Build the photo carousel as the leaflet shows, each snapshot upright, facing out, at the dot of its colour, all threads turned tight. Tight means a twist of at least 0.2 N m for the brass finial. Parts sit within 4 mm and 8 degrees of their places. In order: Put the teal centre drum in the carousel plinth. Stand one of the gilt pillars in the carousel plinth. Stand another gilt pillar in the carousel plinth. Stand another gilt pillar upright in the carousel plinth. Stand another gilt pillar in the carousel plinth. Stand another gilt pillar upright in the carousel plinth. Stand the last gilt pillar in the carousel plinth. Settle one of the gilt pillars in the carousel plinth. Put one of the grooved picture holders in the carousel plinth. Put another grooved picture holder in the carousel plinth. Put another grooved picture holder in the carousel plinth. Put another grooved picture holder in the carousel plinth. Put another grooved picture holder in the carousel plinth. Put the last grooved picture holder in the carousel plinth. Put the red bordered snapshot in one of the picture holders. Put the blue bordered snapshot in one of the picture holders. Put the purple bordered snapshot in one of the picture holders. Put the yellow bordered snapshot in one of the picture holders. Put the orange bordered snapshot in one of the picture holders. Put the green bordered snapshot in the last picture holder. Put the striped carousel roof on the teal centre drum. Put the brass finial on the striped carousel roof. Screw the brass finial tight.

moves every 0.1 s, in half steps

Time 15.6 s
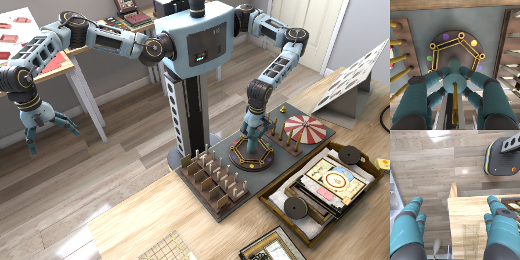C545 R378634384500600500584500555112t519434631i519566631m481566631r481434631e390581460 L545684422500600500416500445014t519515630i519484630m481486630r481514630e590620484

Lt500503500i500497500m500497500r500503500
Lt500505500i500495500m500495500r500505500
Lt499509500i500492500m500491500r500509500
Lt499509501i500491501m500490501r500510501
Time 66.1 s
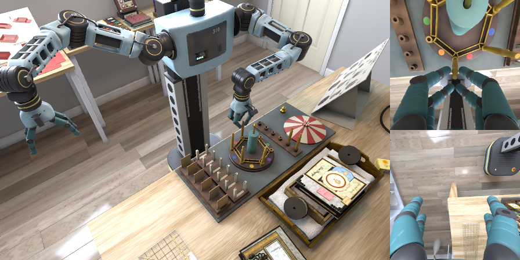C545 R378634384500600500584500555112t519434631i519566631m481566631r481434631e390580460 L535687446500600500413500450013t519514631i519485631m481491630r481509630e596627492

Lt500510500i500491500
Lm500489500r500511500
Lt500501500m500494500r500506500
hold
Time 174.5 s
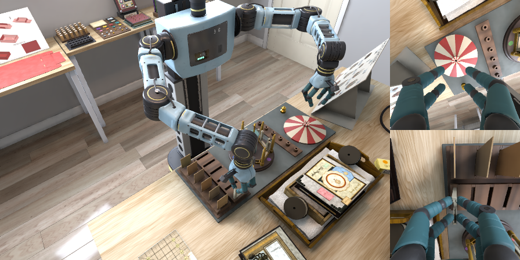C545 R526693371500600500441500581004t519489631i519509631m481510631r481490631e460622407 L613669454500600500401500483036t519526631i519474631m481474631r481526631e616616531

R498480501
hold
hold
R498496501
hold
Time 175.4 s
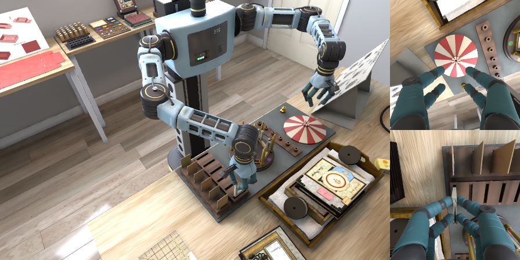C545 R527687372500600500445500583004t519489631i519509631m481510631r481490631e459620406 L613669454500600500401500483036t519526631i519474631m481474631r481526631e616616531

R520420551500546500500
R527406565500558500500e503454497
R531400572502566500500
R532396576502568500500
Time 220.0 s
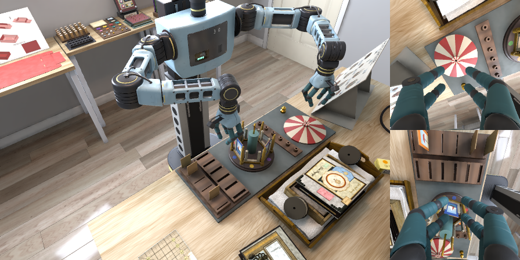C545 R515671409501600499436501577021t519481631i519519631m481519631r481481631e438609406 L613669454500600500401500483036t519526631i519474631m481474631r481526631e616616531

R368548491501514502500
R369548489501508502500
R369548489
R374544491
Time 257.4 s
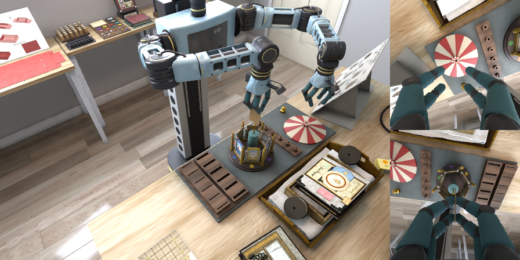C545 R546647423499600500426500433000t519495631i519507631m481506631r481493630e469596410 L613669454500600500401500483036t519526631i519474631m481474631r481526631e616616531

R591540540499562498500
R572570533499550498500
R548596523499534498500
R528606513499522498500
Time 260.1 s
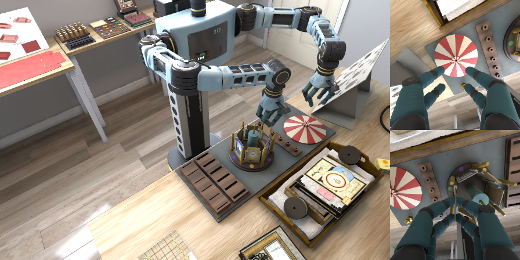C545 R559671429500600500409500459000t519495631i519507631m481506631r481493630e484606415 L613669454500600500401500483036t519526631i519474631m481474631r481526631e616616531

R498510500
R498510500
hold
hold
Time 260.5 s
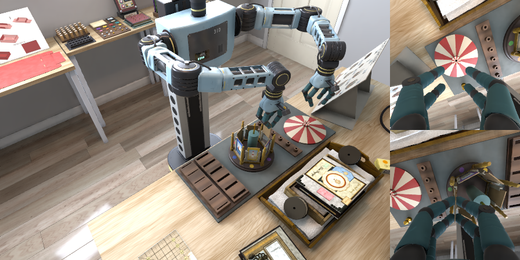C545 R560673428500600500409500459000t519495631i519507631m481506631r481493630e484607415 L613669454500600500401500483036t519526631i519474631m481474631r481526631e616616531

hold
hold
R498518501
R498538501
R498558501
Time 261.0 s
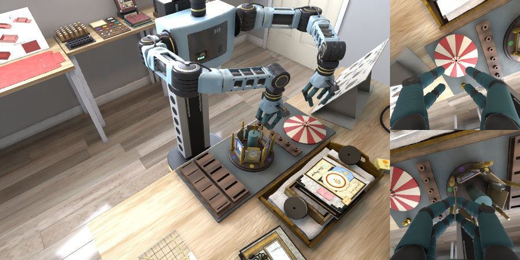C545 R560675429500600500409500459000t519495631i519507631m481506631r481493630e485609415 L613669454500600500401500483036t519526631i519474631m481474631r481526631e616616531

R496562501
R496554501
R496538501
R498522501
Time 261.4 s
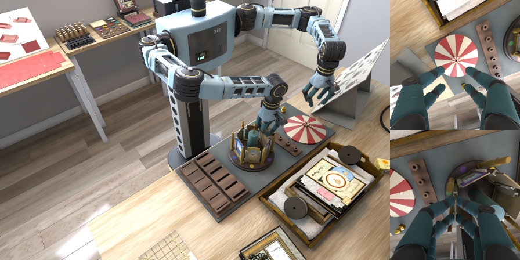C545 R559685429500600500409500459000t519495631i519507631m481506631r481493630e485613416 L613669454500600500401500483036t519526631i519474631m481474631r481526631e616616531

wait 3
Rt500509496i500485493m500486493r500513493
Rt500503499i500495498m500495498r500505498
Rt500499500i500501500m500501500r500499500
Rt500497500i500503500m500503500r500497500
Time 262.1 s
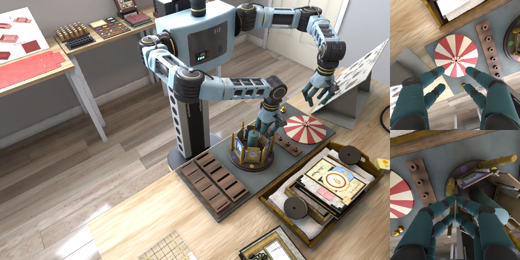C545 R559686429500600500409500459000t519494631i519509631m481507631r481492631e486614416 L613669454500600500401500483036t519526631i519474631m481474631r481526631e616616531

Rt500495500i500505500m500505500r500495500
Rt500486499i500513499m500513499r500487499
Rt500488500i500510500m500511500r500490500
Rt500492500i500506500m500508500r500493500
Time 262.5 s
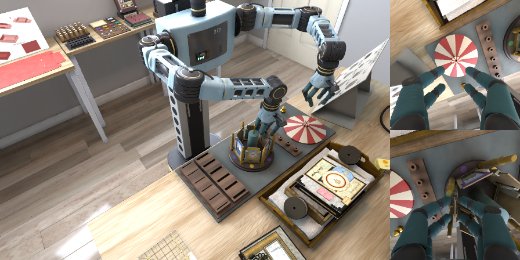C545 R560686429500600500409500459019t519483631i519518631m481516631r481483630e486614416 L613669454500600500401500483036t519526631i519474631m481474631r481526631e616616531

Rt500498500m500503500
hold
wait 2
R498476501e502482500 L493508502
R498448501 L491524502
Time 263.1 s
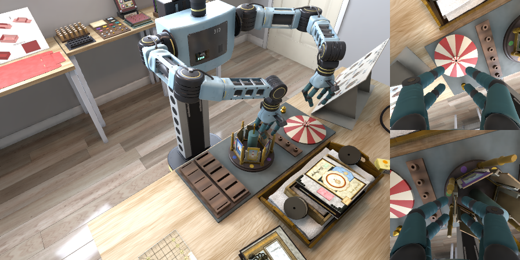C545 R560686429500600500409500459022t519481631i519519631m481519631r481481631e486613416 L613669454500600500401500483036t519526631i519474631m481474631r481526631e616616531

R496414499 L491554502
R492394498 L495584503
R475394492 L498608501
R453408484 L498616501
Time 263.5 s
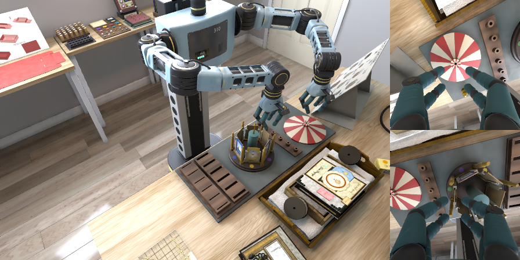C545 R559670428501600500409501459022t519481631i519519631m481519631r481481631e483605415 L612681454500600500402500483036t519526631i519474631m481474631r481526631e615619531

R422442474 L496602501
R398472464 L496576501
R379494457 L496544501
R368504452
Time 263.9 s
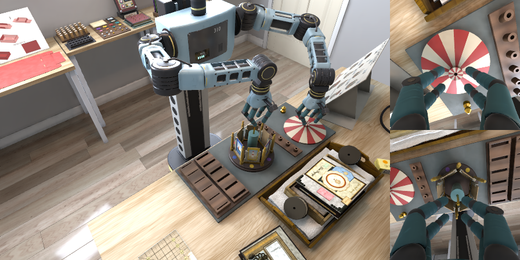C545 R544663423501600500409501458022t519481631i519519631m481519631r481481631e468601409 L612696454500600500401500483036t519526631i519474631m481474631r481526631e614625529

R362508450
R362510450
R362512450
R362512450
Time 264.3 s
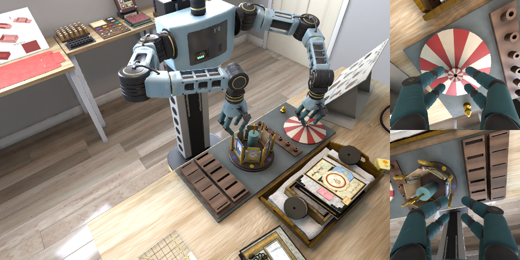C545 R521664414502600500409501459022t519481631i519519631m481519631r481481631e444603406 L612697454500600500401500483036t519526631i519474631m481474631r481526631e614625529

R362512450
R362512450
R362512450
R362512450
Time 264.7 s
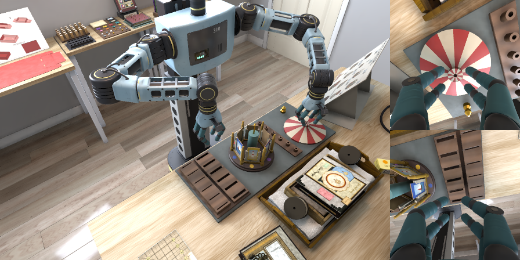C545 R498666405501600500409501458022t519481631i519519631m481519631r481481631e421606411 L612697454500600500401500483036t519526631i519474631m481474631r481526631e614625529

R367512454
R378512459
R407516468
R437522480
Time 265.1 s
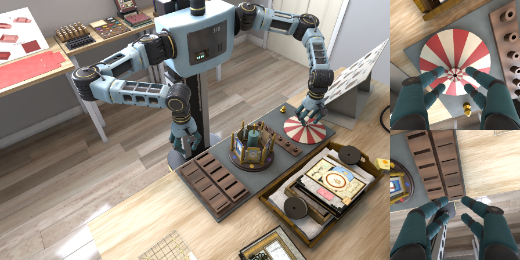C545 R478668398501600500409501458022t519481631i519519631m481519631r481481631e404610421 L612697454500600500401500483036t519526631i519474631m481474631r481526631e614625529

R468518490
hold
hold
R498500501500500502500
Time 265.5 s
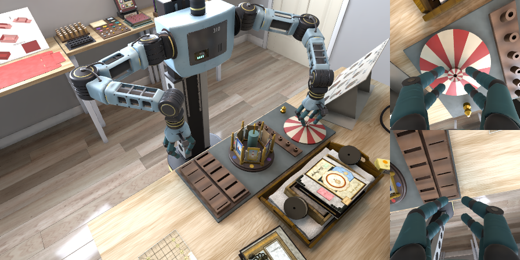C545 R474671396501600500409501458022t519481631i519519631m481519631r481481631e402611423 L612697454500600500401500483036t519526631i519474631m481474631r481526631e614625529

hold
hold
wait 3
R501498502
hold
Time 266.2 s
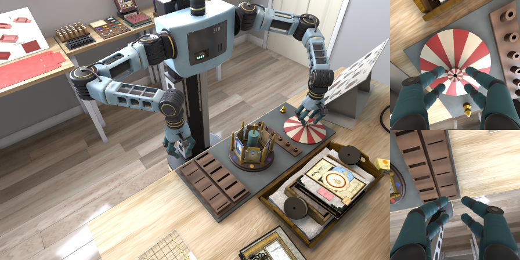C545 R474671396500600500409500458022t519481631i519519631m481519631r481481631e402611423 L612697454500600500401500483036t519526631i519474631m481474631r481526631e614625529

hold
hold
L498510501t500495500i500505500m500504500r500495500
L498520501
L498526501t500495500i500505500m500504500
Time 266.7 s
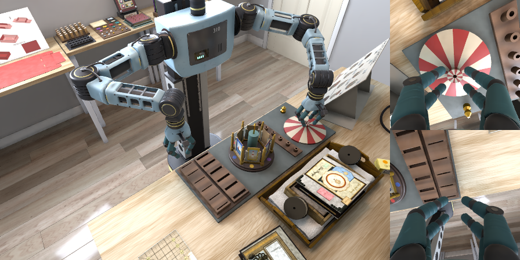C545 R474671396500600500409500458022t519481631i519519631m481519631r481481631e402611423 L612698454500600500401500483030t519523631i519477631m481476631r481523631e614625529

L500524502t500495500i500505500m500504500r500495500
Lt500495500i500505500m500504500r500495500
Lt500495500i500505500m500504500r500495500
Lt500495500i500505500m500504500r500495500
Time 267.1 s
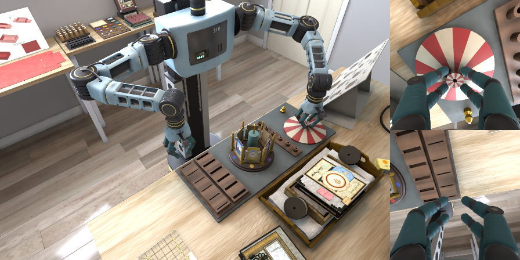C545 R474671396500600500409500458022t519481631i519519631m481519631r481481631e402611423 L612702454500600500401500483019t519517631i519482631m481480631r481518631e614627528

L500500502t500495500i500505500m500504500r500495500
Lt500495500i500505500m500504500r500495500
Lt500495500i500505500m500504500r500495500
Lt500495500i500505500m500504500r500495500
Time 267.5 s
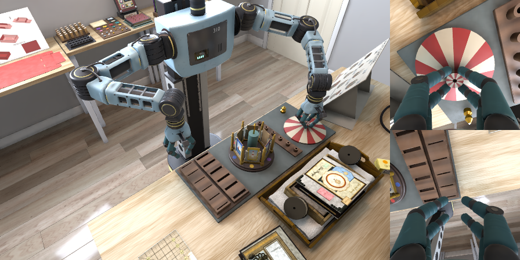C545 R474671396500600500409500458022t519481631i519519631m481519631r481481631e402611423 L612702454500600500401500483009t519512631i519487631m481484631r481513631e614627528

Lt500495500i500501500m500504501r500501500
R501500502 Lt500499499i500502499m500499500r500499499
Lt500493496i500513494m500510496r500488495
Lt500486493i500524488m500520490r500478489
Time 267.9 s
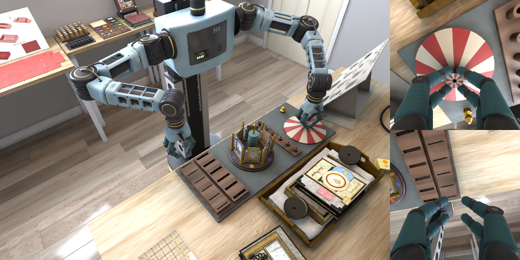C545 R474671396500600500409500458022t519481631i519519631m481519631r481481631e403611423 L612702454500600500401500483004t519509630i519489631m481488630r481511631e614627528

L500500502t500481490i500530483m500527485r500472484
Lt500483491i500527484m500525486
Lt499491495i500517491m500517491r500480490
L500494502t499492496i500515492m500516492r500481491
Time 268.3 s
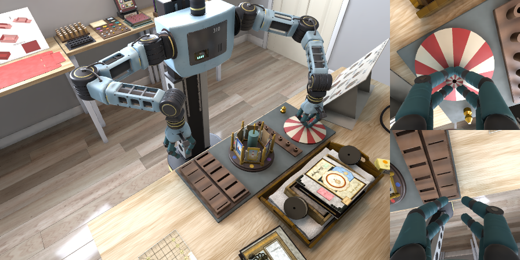C545 R474671396500600500409500458022t519481631i519519631m481519631r481481631e403611423 L612702454500600500402500483000t520505629i519494629m481489630r481510630e614627528

L500488502
L500484502
L500482502
L500486502
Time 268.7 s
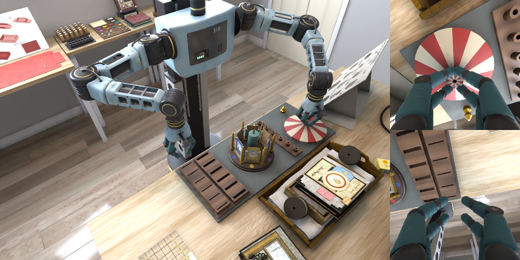C545 R474671396500600500409500458022t519481631i519519631m481519631r481481631e403611423 L612700454500600500401500483000t520505629i519494629m481489630r481510631e614626529

hold
L500496502t499490495i500518490m500519490r500478488
Lt499488494i500520488m500522488r500475486
Lt499487493i500522486m500524486r500473484
hold
L494490499
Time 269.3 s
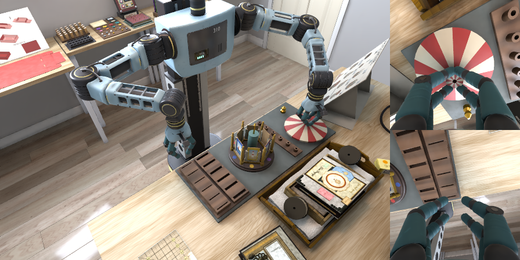C545 R474671396500600500409500458022t519481631i519519631m481519631r481481631e403611423 L612699454500600500401500483000t520505629i519494629m481489630r481510630e614626529

L485474494
L467452485
L448430476
L433414471
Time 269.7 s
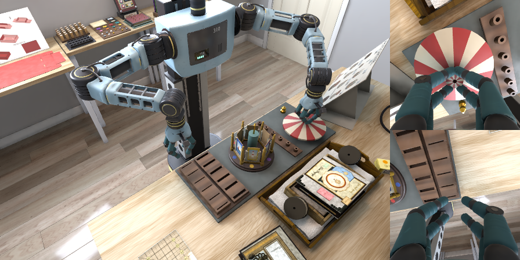C545 R474671396500600500409500458022t519481631i519519631m481519631r481481631e403611423 L607692452500600499402500483000t520505629i519494629m481489630r481510630e614624527

L424406466
L421402463
L419402461
L417404460
